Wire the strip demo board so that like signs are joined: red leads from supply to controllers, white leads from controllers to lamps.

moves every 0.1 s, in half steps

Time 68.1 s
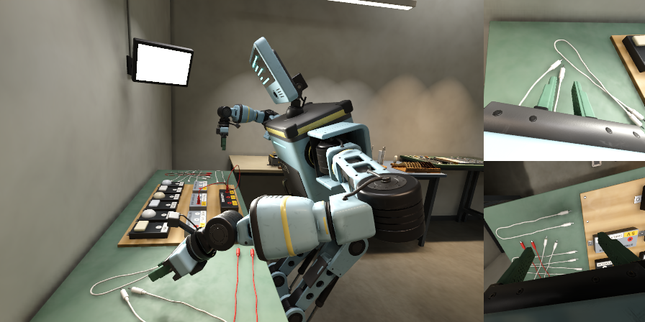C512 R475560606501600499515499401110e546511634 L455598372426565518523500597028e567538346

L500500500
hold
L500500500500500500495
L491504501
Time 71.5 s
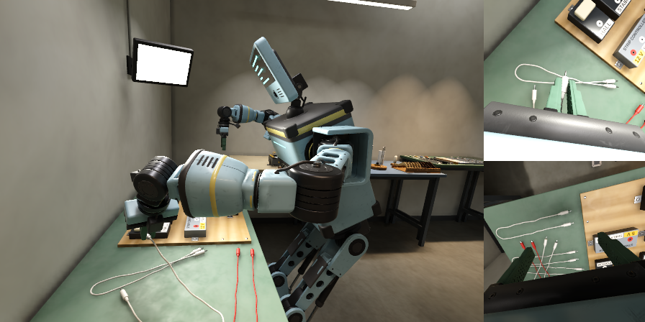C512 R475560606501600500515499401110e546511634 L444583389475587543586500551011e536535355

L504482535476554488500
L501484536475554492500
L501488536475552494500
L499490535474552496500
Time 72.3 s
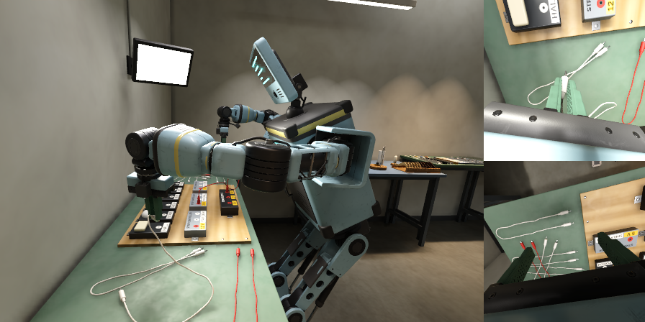C512 R475560606501600500515499401110e546511634 L443578404503599512596500474011e514528370

L493494536476552509500e477478526
L490496537475554511500
L490496539477554514500
L490498539481552515500
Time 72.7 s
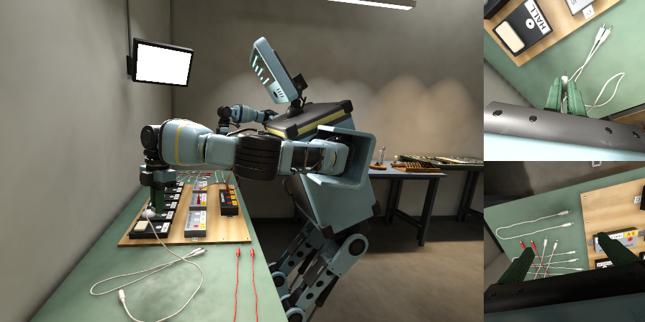C512 R475560606501600499515499401110e546511634 L441577412496600494578500438011e510524376

L488498536482552517500
L488498538483552520500
L487500540484552522500
L487502540488552524500
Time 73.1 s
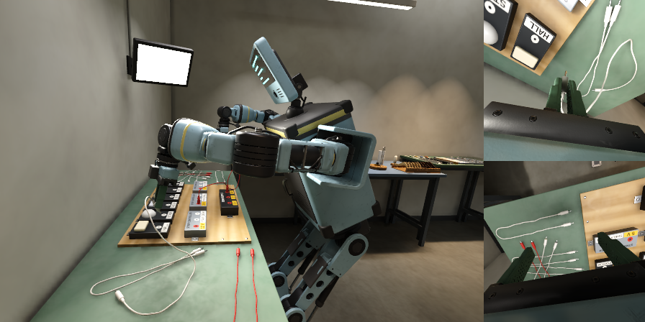C512 R475560606501600499515499401110e546511634 L438577421477597487548500413011e509523377

L487504540490552524500
L487506542492552525500
L486508544494554525500
L489510543496554526500e511508487
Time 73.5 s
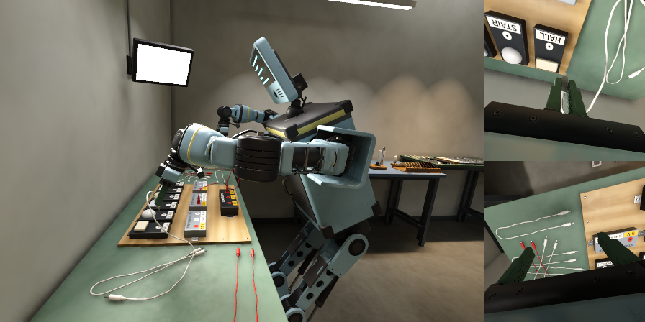C512 R475560606501600499515499401110e546511634 L436578430456590496510500401011e510525375

L489514541500552527500
L489518541502552526500
L490526537505550525500
L492532533506544521500
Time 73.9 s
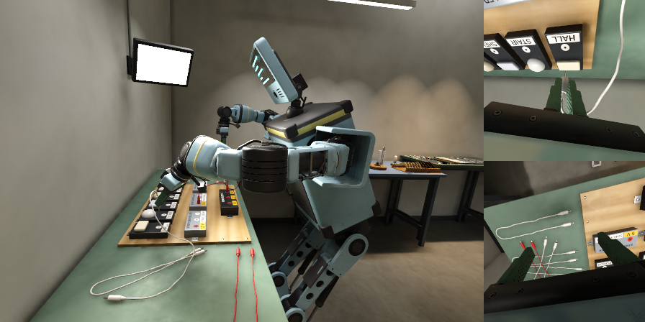C512 R475560606501600499515499401110e546511634 L434583438443580517473500404011e514529371

L497544524506530514500
L499552516504516508500
L499544508501506503500
L499530504
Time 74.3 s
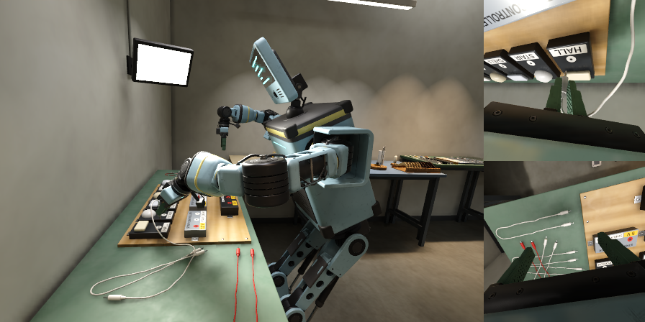C512 R475560606501600499515499401110e546511634 L433592441441577525462501408011e515536370

L499514502
L500506500500500500500
hold
hold
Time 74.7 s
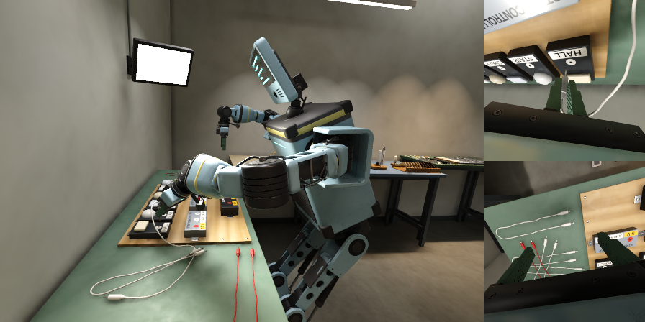C512 R475560606501600499515499401110e546511634 L433594441441577525462501408011e515537370

hold
hold
hold
L499504497
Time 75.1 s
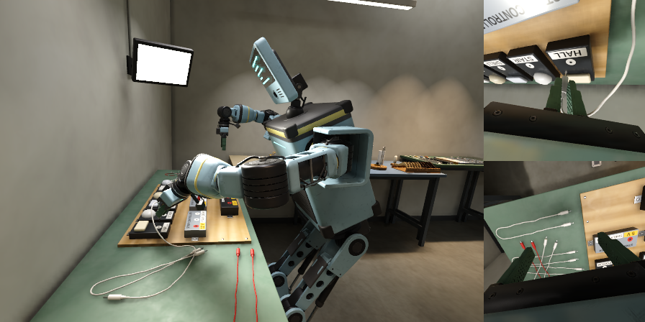C512 R475560606501600499515499401110e546511634 L433594441441577525462501408011e515537370

L497508495
L496512492
L496512494
L499514497
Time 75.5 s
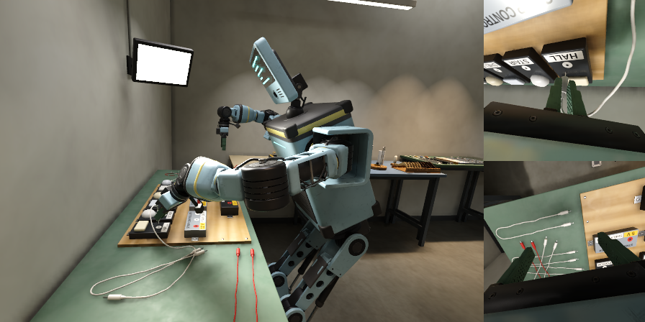C512 R475560606501600499515499401110e546511634 L432596440441577525462501408011e515538370

L500514500
L500514500
L500514500
L500514500
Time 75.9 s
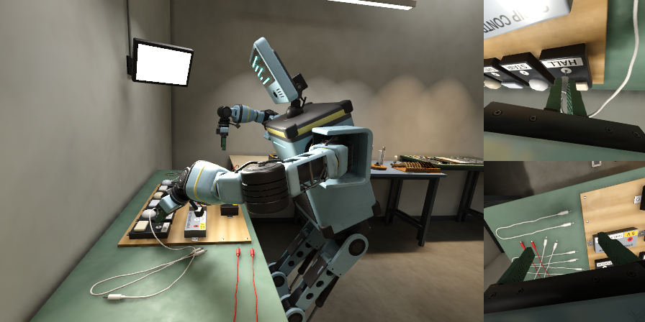C512 R475560606501600499515499401110e546511634 L432599440441577525462501408011e515540370

L500512500
L500512500
hold
hold
L500516500
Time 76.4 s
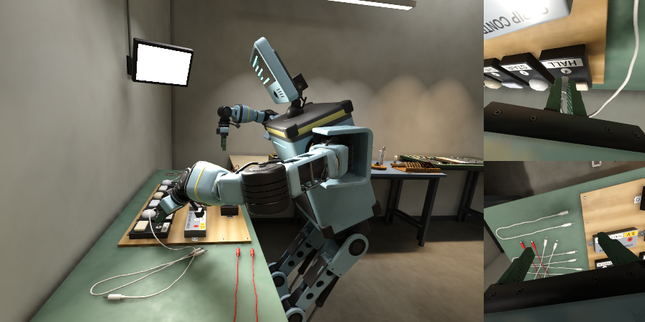C512 R475560606500600499515499401110e546511634 L433599440440576525462500408011e515540370

L498518499
hold
hold
L500506500
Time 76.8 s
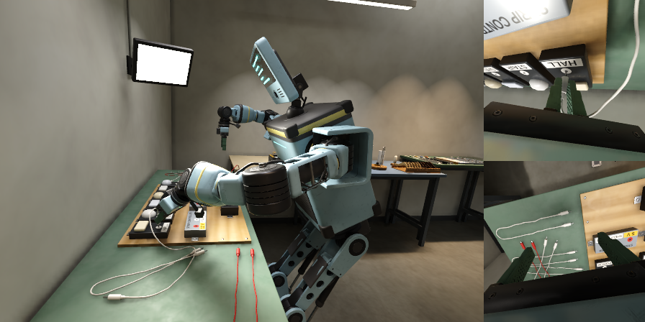C512 R475560606500600499515499401110e546511634 L432599440440576525462501408011e515540370

L500496500
L500488500
hold
L503500499
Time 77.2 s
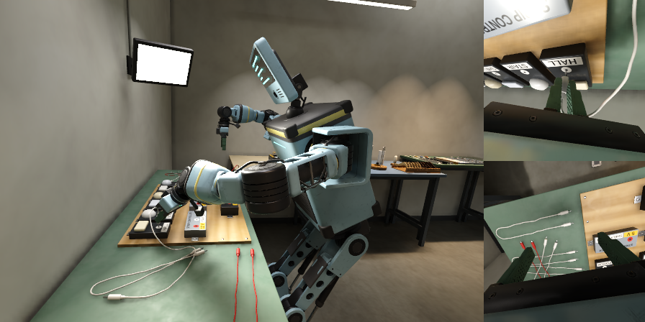C512 R475560606500600499515499401110e546511634 L433598440441577525462501408011e515540370

L502508501
L500512500
L500510500
hold
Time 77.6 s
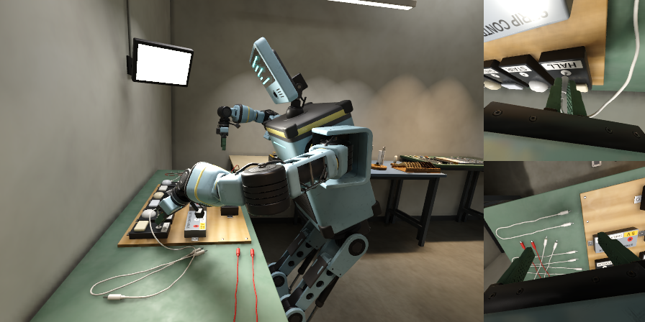C512 R475560606500600499515499401110e546511634 L433600440441576525462501408011e515541370

hold
L500512500
L500520500
L500522500
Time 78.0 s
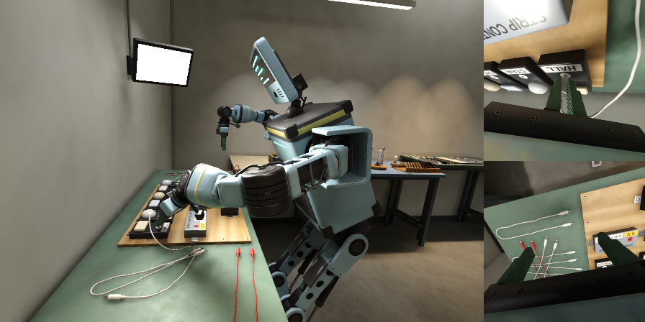C512 R475560606500600499515499401110e546511634 L433601440440576525462501408011e515541370

L500522500e497502503
L500520500
hold
hold
L501506498
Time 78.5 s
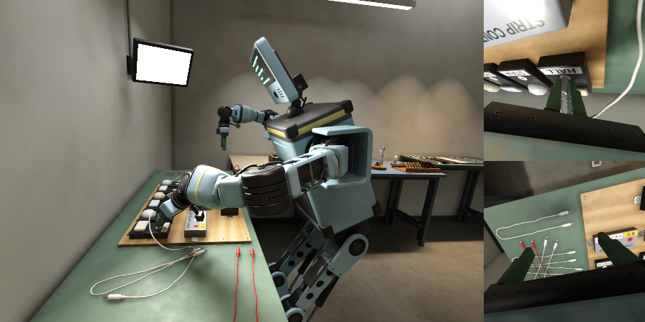C512 R475560606500600499515499401110e546511634 L433602440440576525462500408011e515541370

L501498498
L502496501
hold
hold
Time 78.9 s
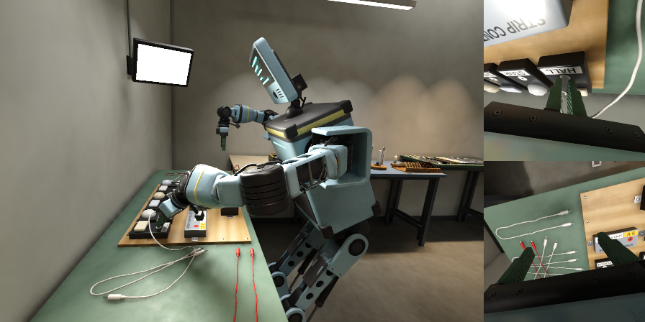C512 R474560606501600499515499401110e546511634 L433602440441577525462501408011e515541371

hold
L500500500
hold
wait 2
L502500501500500500516
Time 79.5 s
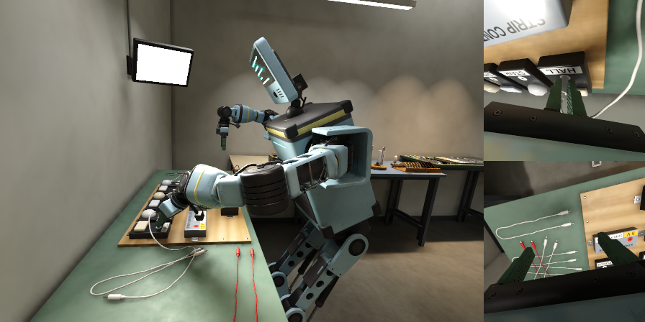C512 R475560606500600499515499401110e546511634 L433602440441577525462501408011e515541371

hold
hold
hold
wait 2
L505488497
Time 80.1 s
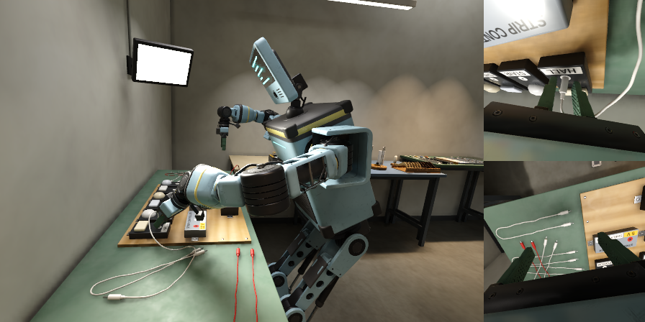C512 R475560606501600499515499401110e546511634 L433602440441577525462501408027e515541371

L513474492
L526454485
L536438478
L548418463498498499500
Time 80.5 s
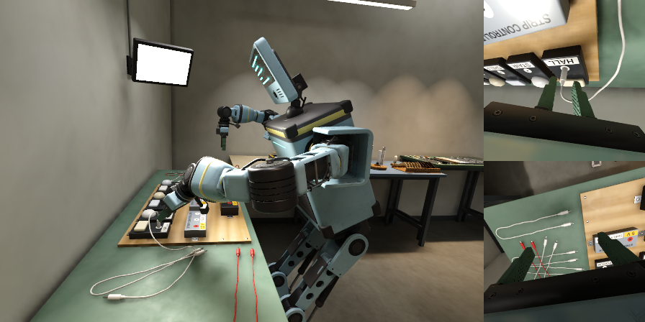C512 R474560606501600499515499401110e546511634 L438593437441577525462501408027e520536366

L552410447497492495500
L545426443497474489500
L532452447495456482500
L520470452495448477500e491464508
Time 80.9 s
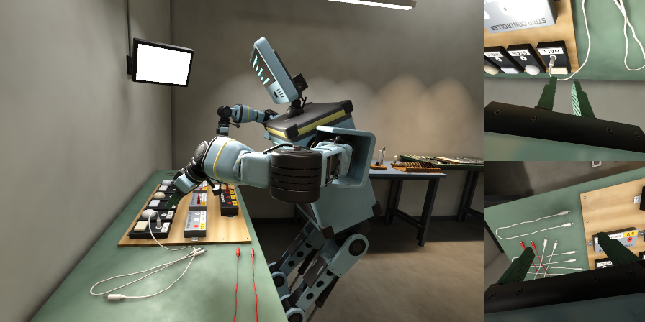C512 R475560606500600499515499401110e546511634 L447578426443581513479501402027e527528360

L517478453498446474500
L517484455502446475500
L514486456502446475500
L513488460503448476500
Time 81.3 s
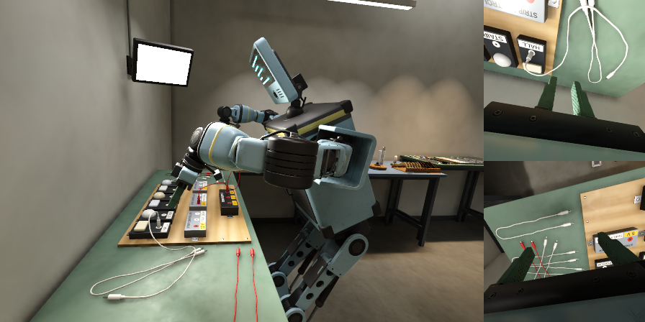C512 R475560606501600499515499401110e546511634 L450574417455589495514501401027e525523362

L512490462507448477500
L512492462509446480500
L511494466511446480500
L508494467512448481500e494490506
